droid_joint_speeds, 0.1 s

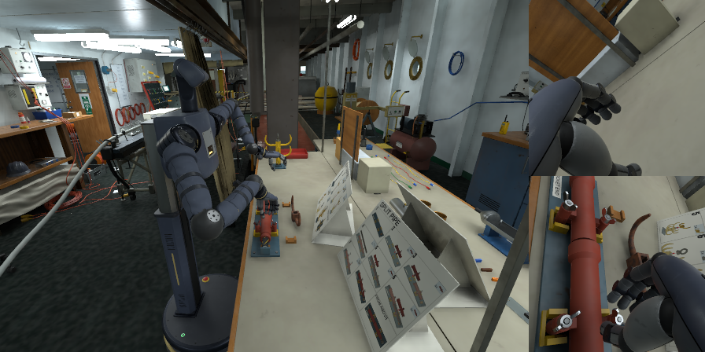R joints 41 47 -73 127 45 -57 11, 362 -57 119, 0 0 -100, 42 91 0, 22, tips 15 28 124, 21 65 125, 4 65 125, -12 66 121, -28 68 109. L joints -19 103 -35 127 -22 -56 123, 410 470 162, 34 24 -91, -89 -22 -39, 63, tips 15 -8 124, 20 -86 125, 4 -86 125, -12 -87 121, -27 -88 110. Torso joints 789. Base. Camera 469 -1066 708, -10 92 -37, 100 9 -3

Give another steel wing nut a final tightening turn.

[0.30, 0.08, -0.23, -0.14, 0.88, 0.16, -1.30, 0.78, 0.000, 0.000, 0.000, 0.000, 0.000, 0.000, 0.000, 0.000, 0.000, 0.000, 0.000, 0.000, 0.000, 0.000, 0.000, 0.00, 0.00, 0.01, 0.00, 0.01, 0.00, -0.01, 0.33, 0.000, 0.000, 0.000, 0.000, 0.000, 0.000, 0.000, 0.000, 0.000, 0.000, 0.000, 0.000, 0.000, 0.000, 0.000, 0.000, 0.000, 0.000, 0.00]
